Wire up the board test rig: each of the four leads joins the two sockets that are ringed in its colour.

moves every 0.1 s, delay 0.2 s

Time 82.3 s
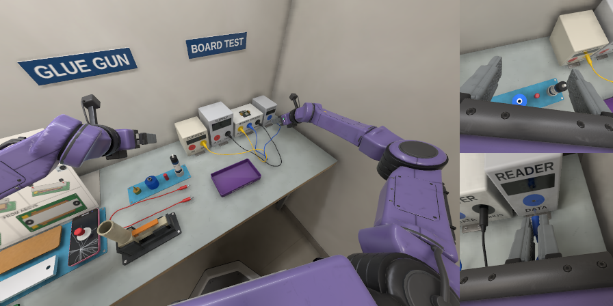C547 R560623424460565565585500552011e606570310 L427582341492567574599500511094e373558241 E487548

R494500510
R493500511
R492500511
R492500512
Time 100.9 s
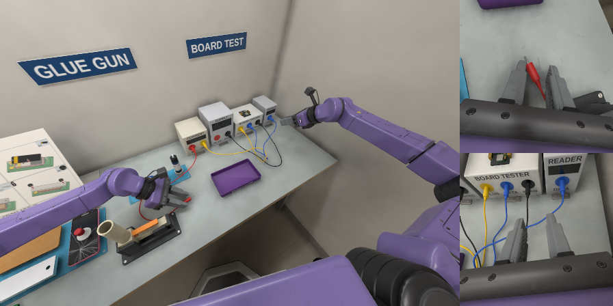C548 R562604397452564560578499563029e624568289 L462634313569572509512500401030e372578244 E487548

hold
L500500500500500500470
hold
hold
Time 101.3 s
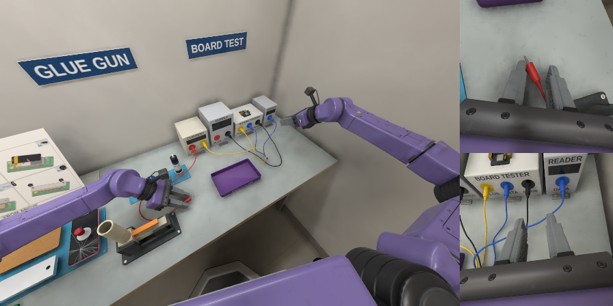C548 R562604397452564560578499563029e624568289 L462634313569572509513500401030e372578244 E487548

hold
hold
hold
L501500499499500500511
hold
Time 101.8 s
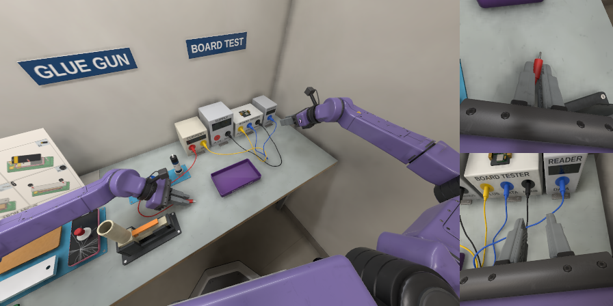C548 R562604397452564560578500563029e624568289 L462634314569572509513500401012e372578244 E487548

L501500500
hold
hold
hold
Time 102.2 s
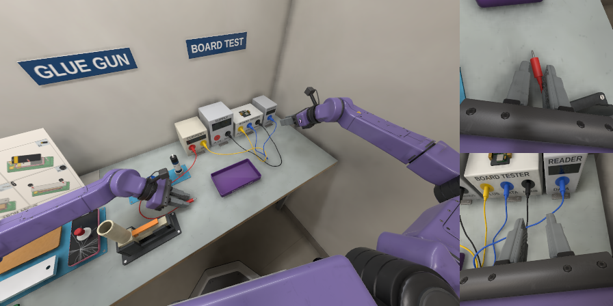C548 R562604397452564560578500563029e624568289 L462634313569572508513499401023e372578245 E487548

hold
L502500500
L504500500500500500477
hold
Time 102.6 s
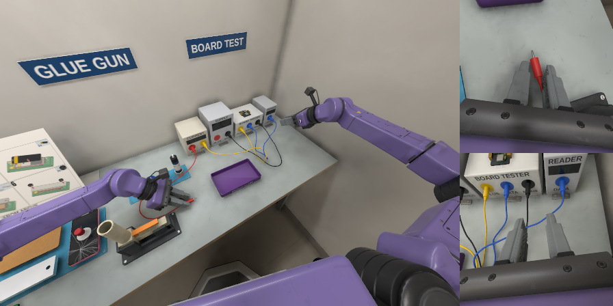C548 R562604397452564560578499563029e624568289 L462634313569572508513500401023e373578245 E487548

hold
hold
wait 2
L503489503500497500500
L505477508500493500500
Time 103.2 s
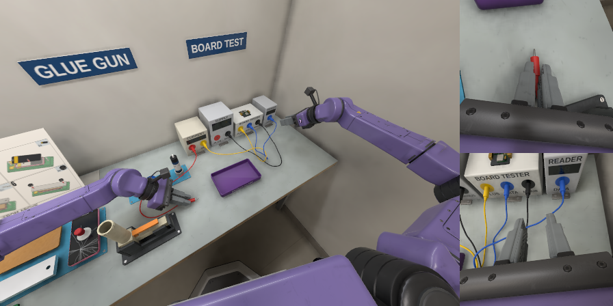C547 R562604397452564560578499563029e624568289 L463634314569572508513500401011e373578245 E487548

L509466516500487500500
L513461524501481500500e503490507
L516468529501477500500
L518480532500475500500
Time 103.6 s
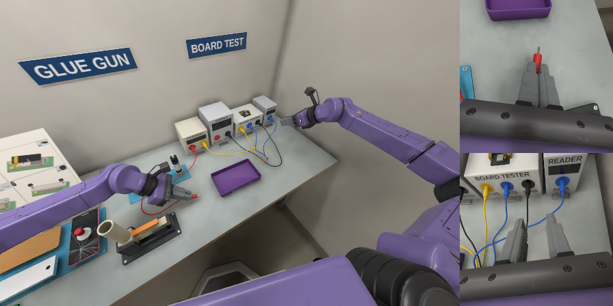C548 R562604397452564560578499563029e624568289 L465626318567572516524500403005e373576246 E487548

L519490534500474500500
L519495534500473499500
L519498534501473499500
L518498533501473499500
